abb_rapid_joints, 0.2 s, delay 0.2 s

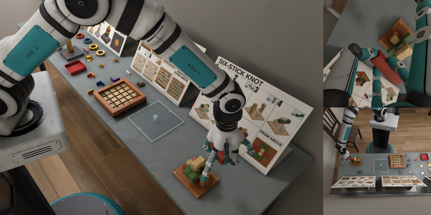R joints 26 41 94 -6 39 -113, 595 -278 177, 6 -11 -99, -3 99 -11, 31, tips 0 -13 144, 96 -31 142, 17 22 146, -18 23 146, -89 -29 145. Torso joints 776. Base. Camera 210 -630 862, 31 66 -69, 91 -42 0
MoveAbsJ [25.9,41.0,93.7,-6.2,39.5,-113.1], vmax, fine, tool0;
g_MoveTo 30.9;
Set_thumb [0.0,-13.3,144.3];
Set_index [96.1,-31.2,142.3];
Set_middle [16.7,21.9,145.9];
Set_ring [-18.2,23.2,145.8];
Set_little [-89.3,-29.2,144.9];
Set_torso [776.1];
Set_base [0.0,0.0,0.0];

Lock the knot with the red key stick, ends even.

MoveAbsJ [30.5,49.9,87.9,-6.5,38.0,-128.3], vmax, fine, tool0;
g_MoveTo 15.5;
Set_thumb [0.0,-11.9,143.5];
Set_index [96.0,-31.1,142.4];
Set_middle [6.8,19.9,142.9];
Set_ring [-8.2,20.2,142.7];
Set_little [-89.6,-28.9,145.2];
Set_base [0.0,-0.1,0.0];
